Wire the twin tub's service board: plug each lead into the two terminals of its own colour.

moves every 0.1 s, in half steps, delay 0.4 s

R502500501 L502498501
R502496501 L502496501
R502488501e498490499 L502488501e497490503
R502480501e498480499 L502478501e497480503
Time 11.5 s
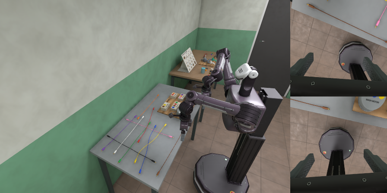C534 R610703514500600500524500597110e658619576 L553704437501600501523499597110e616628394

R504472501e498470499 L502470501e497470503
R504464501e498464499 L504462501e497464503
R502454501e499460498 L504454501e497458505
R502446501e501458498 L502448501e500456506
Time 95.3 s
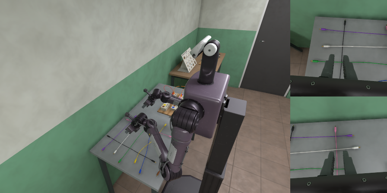C534 R485717532448580530548497588019e597696488 L456717459448580530553503585019e523694366

R518556503518462458500 L481554470455536496500
R518558503520458454500 L478556469450540496500
R518556503522458453500 L478556469447542496500
R518556503522458453500 L478556469447544496500
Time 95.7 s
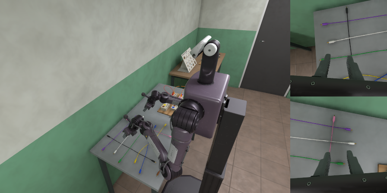C534 R488726533460586530529481594036e597695493 L452726454455587520568519571036e524694368

R520556501520458454500 L481556470449544495500
R521556503520458454500 L481556470449542495500
R518554503522458453500 L479554471449542495500
R516554502521458451500 L480552472449542495500
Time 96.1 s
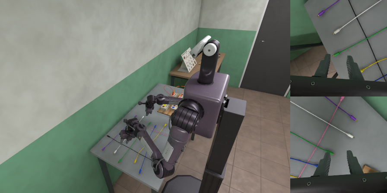C534 R492741534484592537483461591036e591691506 L447741447461592495587539529036e512691370

R513552501521458451500 L482552476449542495500
R510546501520458454500 L485546481449542495500
R508538502520458454500 L488536484450542496500
R507528500520460457500 L492526491453540497500
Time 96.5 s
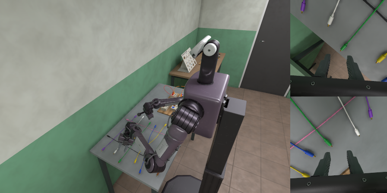C534 R496753535504587550441462571036e581686513 L442753441459587472591538483036e501687375

R504518500518464462500 L496520493457536496500
R503510501516470469500 L499510498465530497500
R502504499512476474500 L500502500470524498500
R501500497508482478500 L501498502477518498500
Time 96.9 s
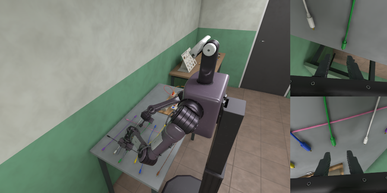C534 R497763535514574566412480542036e568681513 L439762437449574455580521444036e494683384

R499496498506488484500 L503498501484512498500
R501498497505492492500 L503498501492508498500
R502498499502496496500
hold
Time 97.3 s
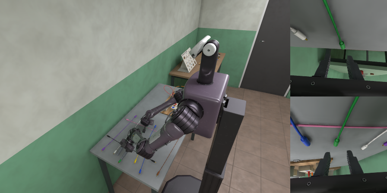C534 R497764536515565575403495525036e562679511 L438764437442564450568505427036e492681390

L503498498500500500500
hold
hold
R503500501 L501502497
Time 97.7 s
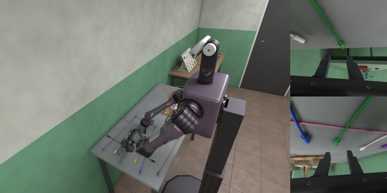C534 R497764536516561577402501519036e559679510 L438764437440562449565500424036e492680392

R504506502 L500506496
R505514504499500503500 L500514493500502500500
R506520506 L500520493
R505524504 L500524493501502502500
R503524501 L501524497
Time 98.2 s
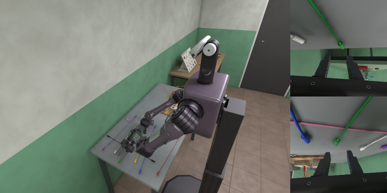C534 R497765536516561577402500519036e559679510 L438765437440562449565500424036e492680392

R503520501 L501520497
R503512501500498500478 L502512499500500500478
R503504501
hold
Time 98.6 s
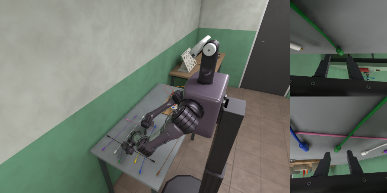C534 R498770537515562577402499520036e558679508 L438770436439562450564500423036e493681394

L502498499
hold
hold
R502500499500500500493 L502498499500500500493
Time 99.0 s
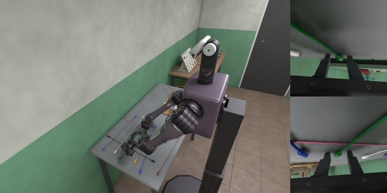C534 R498772537515562577402500519030e556679505 L438772436439561450564500423036e494681397

R503500501500500500493 L502498499500500500493
R503500501498500501494 L502498499500500500494
R503500501498500501494 L502498499500500500495
R503498501500500500495 L502498499500500500495
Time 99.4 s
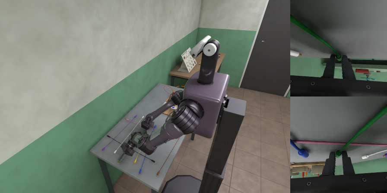C534 R498772537515562577402500519011e556679505 L437772436439561450564500423012e495681397

R503494501 L502494499
R503488501499502503500 L502488499
R503484498499504506500 L502482496506496501500
R505482497497506509500 L502480496510492501500
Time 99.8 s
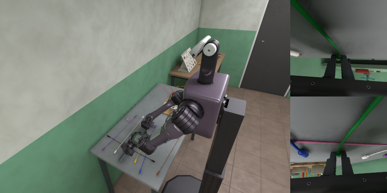C534 R498772537515562577402500519011e556679505 L437772436439562450564500423011e495681397

R505482497494512516500 L503484498517488501500
R503484498490518521500 L504486500523484502500
R501482497487522528500 L506480501531478504500
R501476494485526536500 L507474503538474504500
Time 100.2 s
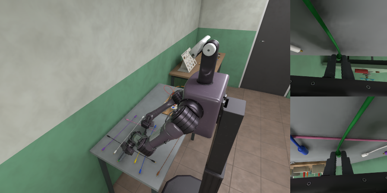C534 R498770537514563576402497521011e558679507 L437770436440563450565502424011e493681395

R499468491482532542500 L506468506545468504500
R497460488480536546500 L508460509551464505500
R496450486478538550500 L510452512555462505500
R493444485479540552500 L511446514555462505500
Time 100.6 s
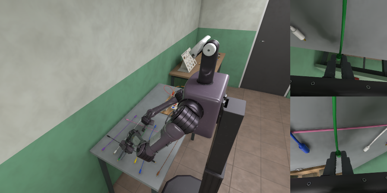C534 R498766536511573567410479538011e568680514 L438765436447573457577520439011e493682383

R490442485479540552500 L511442517555460505500
R491442482478540550500 L511442517555460505500
R491442482476540551500 L509442518555462505500
R489442483477538553500 L510442520555462505500
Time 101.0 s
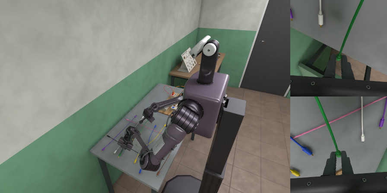C534 R497757534501584554433461563011e579683517 L440757439453584473587539471011e498685374

R489440483479538552500 L513442520556460507500
R489440483479540552500 L513442520556460507500
R488442481479540552500 L511440521555462505500e572520508
R488442481478538550500 L509440521554464503500e572518516
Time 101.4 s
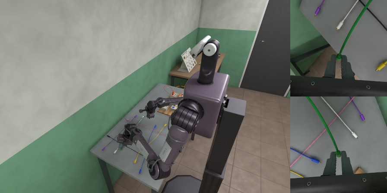C534 R494742530477589539479456587011e596688511 L442742443455589501587544522011e513691365

R488442484480534546500 L509444521551464505500e561510513
R488446484482532542500 L507448519545468504500e548506512
R490454485485526536500 L508454516538474504500e538504511
R492462488488522529500 L506460513531478504500e531504511
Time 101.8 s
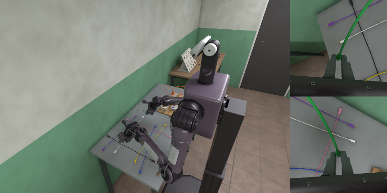C534 R491731526457583535517469594011e604690507 L444731447450584521575530559011e524694364

R495470492491518523500 L506470510524484504500e521502510
R496480493494512516500 L504480507517488501500e514500507
R498488494497506509500 L502488503510494501500e508500505
R500494496 L503494501506498501500
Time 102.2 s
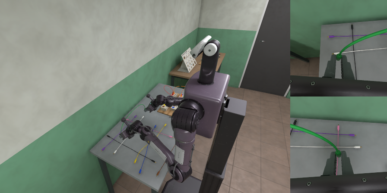C534 R489719523441572537546493588011e611690505 L445719451440572535556507582011e537696367

hold
L502498499500500500500
hold
hold
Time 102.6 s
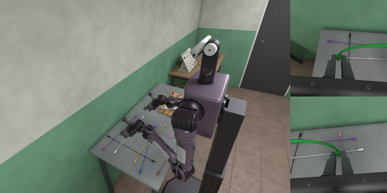C534 R488716523437568538552500586011e612689505 L446716453437568537551500586011e540696367

hold
B500497500
B499492499
B498486497
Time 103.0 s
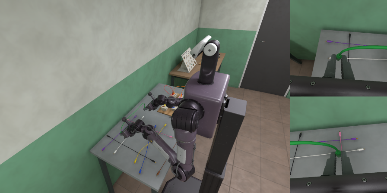C534 R488716523437568538552500586011e612689505 L446716453437568537551500586011e540696368

B496480496
B496475496
B495470495
B494465494
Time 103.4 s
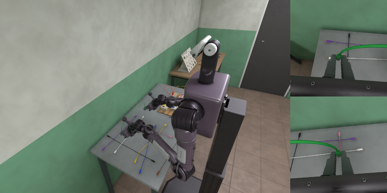C534 R489716524438568538552500586011e613689506 L446716454438568538552500586011e541696369

B493460493
B493456492
B492452492
B492449491
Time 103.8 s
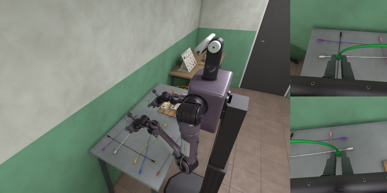C534 R499716535438568539553500585011e621689514 L455716466438568539553500585011e547696377

B491445491
B490442490
B490440490
B490438489
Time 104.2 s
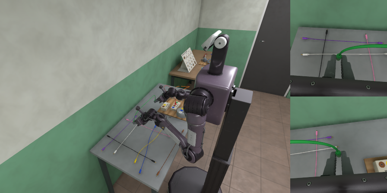C534 R517716555439568541555500583011e640689532 L472716487439568540555500583011e562696398

B489436489
B489435489
B489435489
B489435488
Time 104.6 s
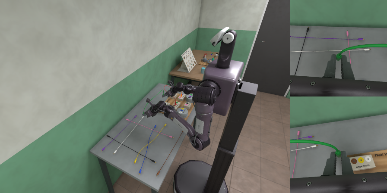C534 R539716577440568542558500582011e661689550 L492716511440568542558500582011e579696419

B489435488
B489436489
B490437490
B490440490
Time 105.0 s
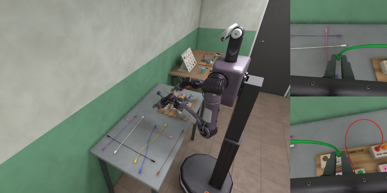C534 R560716598442568544560500580011e679689565 L511716533442568544560500580011e593696435

B490442490
B490445490
B491448491
B492452491
